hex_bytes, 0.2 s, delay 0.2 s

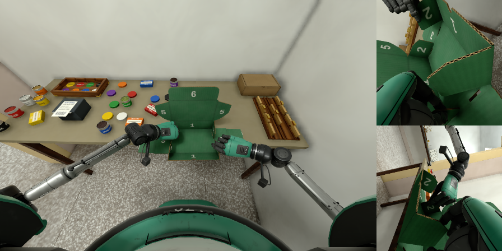R 132 495 265, -40 66 64, -90 -41 -14, 19, tips 15 23 124, 15 70 126, 6 44 74, -10 40 66, -22 39 60. L -81 524 340, -6 83 56, -99 1 -11, 0, tips 14 -39 123, 17 -50 125, 6 -45 63, -10 -43 56, -22 -41 50. Base. Head 0 49. Camera 1344, 0 80 60, 100 0 0

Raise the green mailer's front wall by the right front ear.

800800800800800800E727FD81A8008017D5801800800800800800800800800800800800800800800800FFF800800800800800800800800800800800800800800800800800800800800
